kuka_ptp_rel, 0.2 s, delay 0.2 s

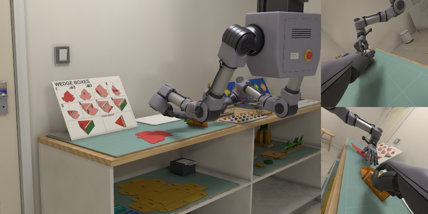R joints 14 2 98 55 -85 -61, 514 -106 848, 14 35 -93, 33 87 37, 0, tips 33 78 95, 26 110 121, 5 40 64, -11 37 59, -27 36 54. L joints 23 1 81 57 -98 -78, 507 108 816, 0 -31 -95, 0 95 -31, 29, tips 56 -104 74, 30 -143 97, 5 -153 102, -20 -144 98, -44 -121 87. Torso joints 453. Base. Camera -1155 1464 1297, 80 -58 -17, -59 -81 0

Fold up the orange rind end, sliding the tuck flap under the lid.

R: PTP_REL {A1 -0.21, A2 -0.08, A3 -0.94, A4 0.06, A5 0.66, A6 -0.95}
L: PTP_REL {A1 1.29, A2 -1.05, A3 -5.41, A4 0.68, A5 2.75, A6 -3.09}
